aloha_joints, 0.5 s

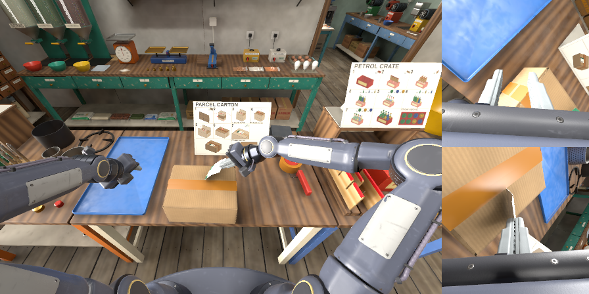R joints 27 43 51 106 -25 26 -132, 498 -9 1048, 24 68 -69, 25 65 72, 0. L joints 29 3 15 123 -25 17 46, 451 319 1065, 57 -1 -82, 58 -70 41, 35. Torso joints 577. Base. Head 0 45. Camera 54 0 1594, 71 0 -71, 0 -100 0
[0.514, 0.056, 0.256, 2.142, -0.444, 0.296, 0.795, 0.32, 0.472, 0.744, 0.881, 1.846, -0.429, 0.457, -2.311, 0.00, 0.577, 0.000, 0.000, 0.000, 0.000, 0.785]

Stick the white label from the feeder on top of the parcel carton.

[0.514, 0.056, 0.256, 2.142, -0.445, 0.296, 0.796, 0.32, 0.481, 0.832, 1.067, 1.935, -0.416, 0.508, -2.439, 0.00, 0.577, 0.000, 0.000, 0.000, -0.001, 0.785]
